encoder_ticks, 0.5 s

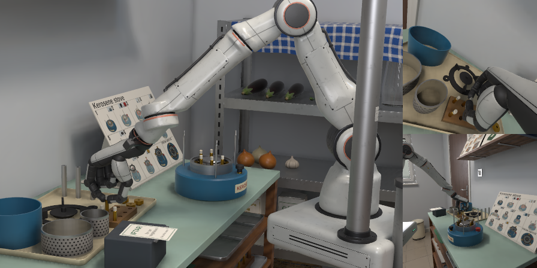R joints -44 22 113 -70 23 79, 547 405 52, 6 2 -100, 96 28 6, 0, tips 25 52 154, 26 78 156, 9 62 94, -14 58 84, -30 58 76. Torso joints 457. Base. Camera -789 1433 607, 68 -70 -21, -72 -70 2
1544,2293,3328,1249,2308,2950,0,25,52,154,26,78,156,9,62,94,-14,58,84,-30,58,76,457,0,0,2048

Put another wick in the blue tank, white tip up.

1630,2160,3388,1598,2275,2529,0,26,59,151,27,73,154,9,63,89,-15,59,80,-30,59,73,457,0,0,2048
